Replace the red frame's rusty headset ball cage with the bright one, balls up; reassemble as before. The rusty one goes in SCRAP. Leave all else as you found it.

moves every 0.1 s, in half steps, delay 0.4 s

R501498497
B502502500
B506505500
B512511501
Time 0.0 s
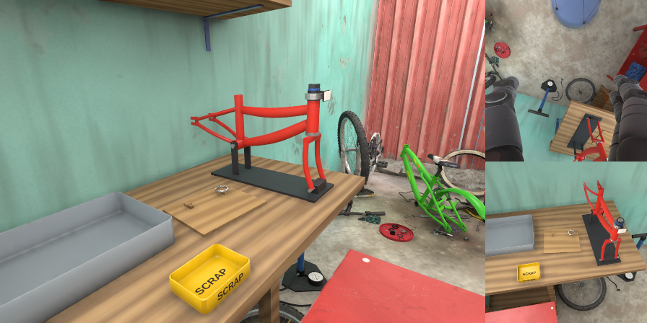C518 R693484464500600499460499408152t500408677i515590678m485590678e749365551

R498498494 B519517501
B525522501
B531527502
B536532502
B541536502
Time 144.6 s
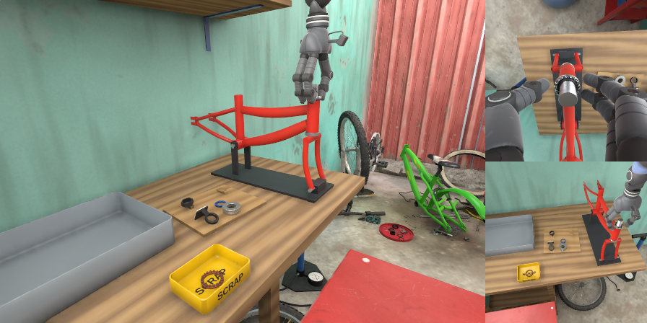C518 R554516458500600500428500431055t500461677i515538678m485538678e633397524

R460446458500456500500e478426438
R448478446500432500500e456450434
R438502437501422497500
R432510433500418500500e427508442
R431512432500418500500
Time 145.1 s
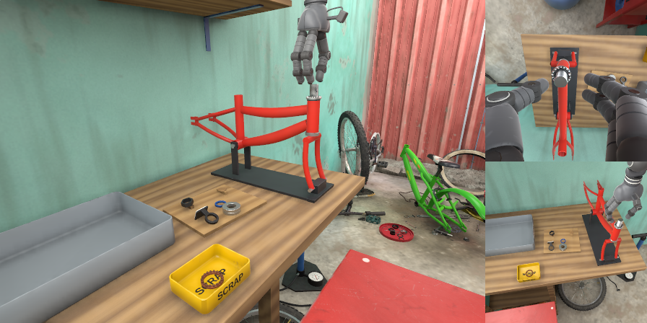C518 R550501455500600500435500424058t500459677i515539678m485539678e634388519

R435516435498418501500
R437524440499418503500e437504436
R441538449501418502500e441508438
R446552465501418502500e445518448
R447566477498418501500e448526455
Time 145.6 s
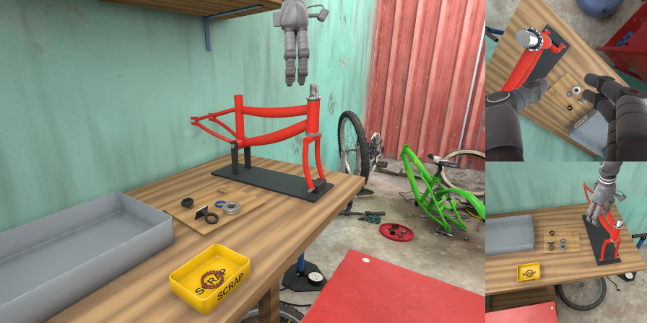C518 R535502440501600500495500400058t500459677i515539678m485540678e617381502

R449576487498418501500
R452582490499418503500
R453584492501418502500
R453582492501418502500e450538450
R452582490499420503500e451538447
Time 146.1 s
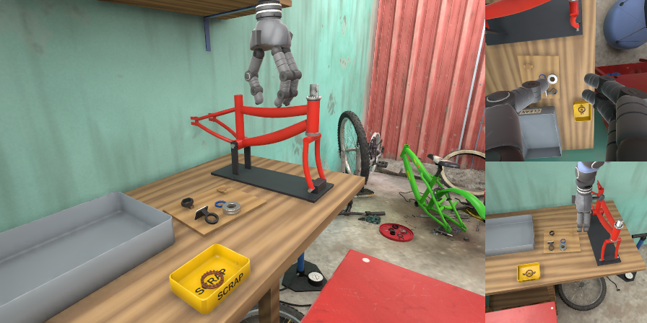C518 R517516429501600500571499430058t500459677i515539678m485540678e602384485

R452582490499418503500e452540444
R451584493501418502500
R451582493501418502500
R457580492499420503500e457578475
R463576494499424503500e463600505
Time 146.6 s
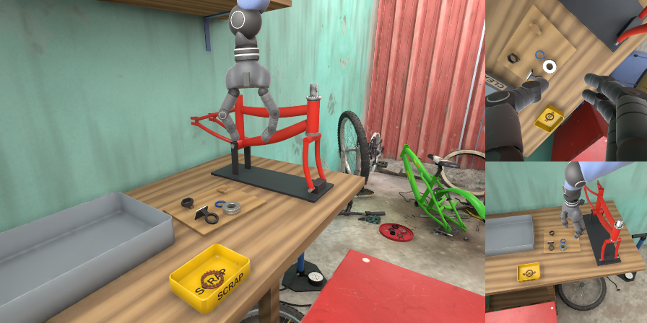C518 R503539427501600500600499497058t500459677i515539678m485540678e588392472

R472586497499446503500e466622523
R481594497501472502500e472630525
R492584497e479618522
R499564498501498502500e489592520
R502532499e494554511
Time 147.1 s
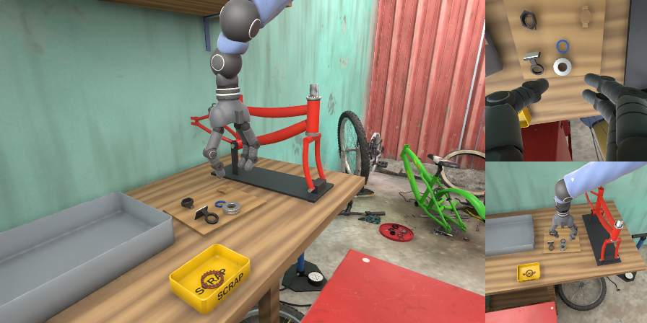C518 R491560425501600500577500564058t500459677i515539678m485540678e577408462

R506510498
hold
hold
hold
hold
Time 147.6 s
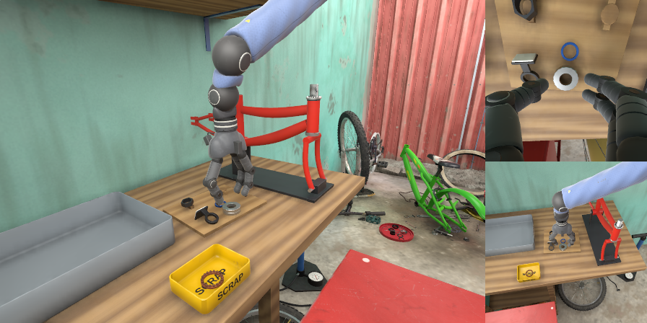C518 R489577425500600500572500570058t500459677i515539678m485540678e573432467

R500498500
R500498500
hold
R501498497
hold
hold
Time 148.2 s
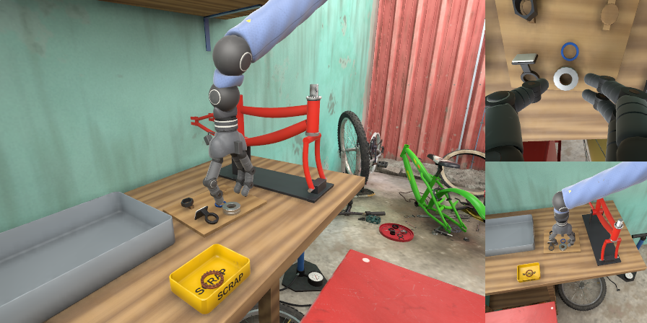C518 R489577425500600500572500569058t500459677i515539678m485540678e573433468

R501516497e496534500
R500534496e496556506
R500542496e494558502
R500534496t500504500i500496500m500496500e495552498
R501520497t500507500i500494500m500494500e496538500
Rt500506499i500496500m500495499
Rt500513497i500490498m500489498
Rt500521494i500484496m500483496
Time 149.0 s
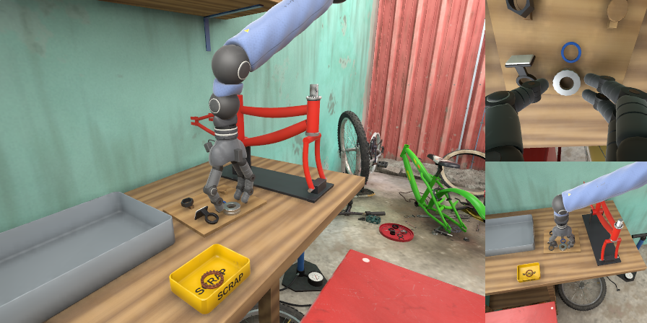C518 R489583425500600500572500569058t500459677i515539678m485540678e573440469

Rt500520494i500484496m500484496
Rt500520494i500484496m500484496
Rm500484496
R501494497
R501476497
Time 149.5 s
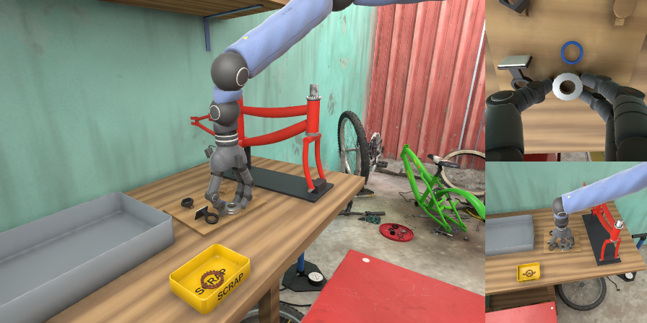C518 R489586425500600500572500569042t500468676i515532677m485532677e572444469

R501456497
R501448497
R503454497
R501472497
R501488497
hold
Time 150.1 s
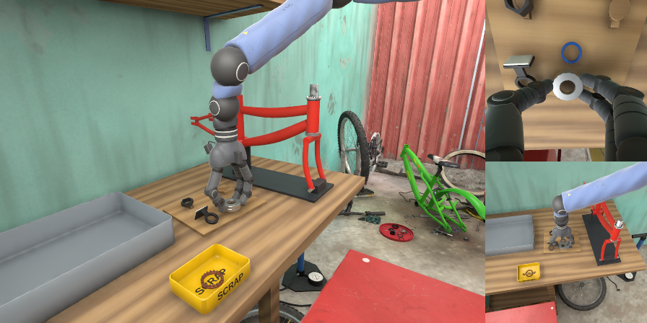C518 R489582425500600500572500569041t500468676i515532677m485532677e573441470

hold
hold
hold
hold
R503496497
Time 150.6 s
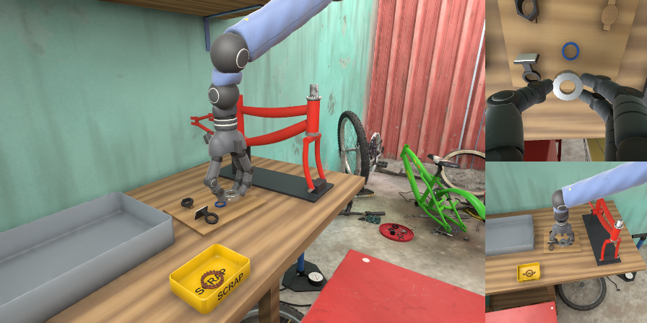C518 R489576425500600500572500569041t500468676i515532677m485532677e574437471

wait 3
R513474501500492500500
R525446502500482500500
R537416506500474500500
R550400505500466500500
R554384505499462498500
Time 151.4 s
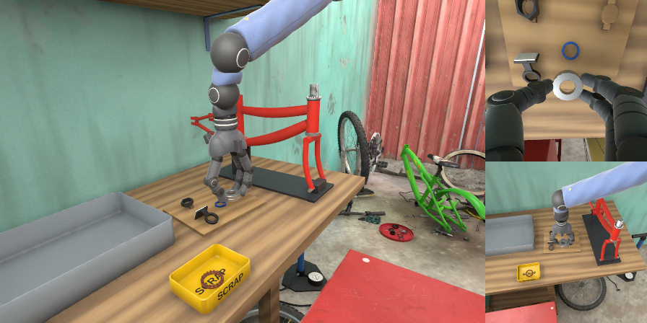C518 R489576425500600500572500569041t500468676i515532677m485532677e574437471

R557380506501460497500
R557378506501458497500e545400520
R557380506501458497500
R558376508501458497500
R558378508500458496500
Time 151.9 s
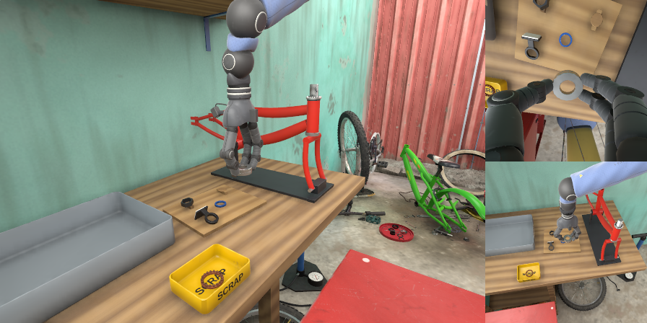C518 R499555426499600500552501585041t500468676i515532677m485532677e582418480

R559380510500458496500
R562384512499458498500e567416519
R573402532499456498500
R585424555501454497500
R592450576500456496500
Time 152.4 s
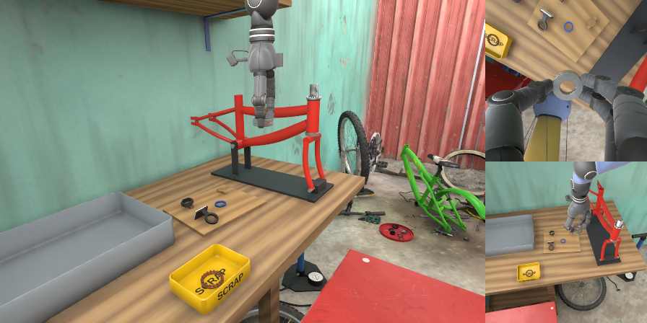C518 R514523428499600500516500599041t500468676i515532677m485532677e597392486

R594470586500458496500
R589482586499460498500e593480564
R583486577501464497500e586486559
R561500554501474497500e553516553
R534516529501484497500e519542549
